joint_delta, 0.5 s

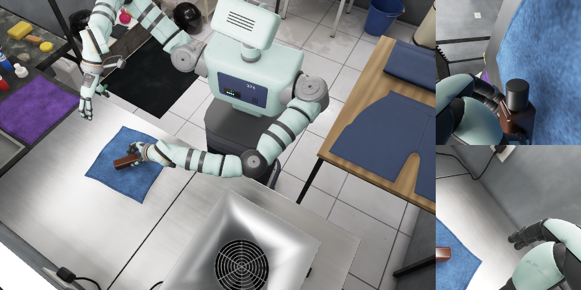R joints 36 130 -11 116 133 -66 46, 421 -371 263, 0 0 -100, 100 0 0, 81, tips 13 -10 103, 18 89 104, 3 90 105. L joints 86 3 -65 67 101 -46 -69, 456 -283 39, 50 -50 -71, 71 71 0, 26, tips 13 -20 104, 17 -58 105, 3 -58 105. Torso joints 228. Base. Camera 838 258 1051, -48 -24 -85, -43 90 -1

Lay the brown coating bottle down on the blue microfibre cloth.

L487495496495492508489485t502474491i500518494m500509497 B500500500
